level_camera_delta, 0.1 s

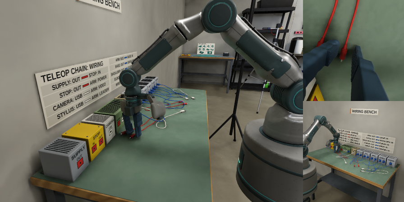R -62 398 691, 9 99 -6, 83 -11 -54, 31. Base. Camera 1239, 0 34 94, 100 0 0

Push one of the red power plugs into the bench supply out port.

R500507500499500499489 B500500500
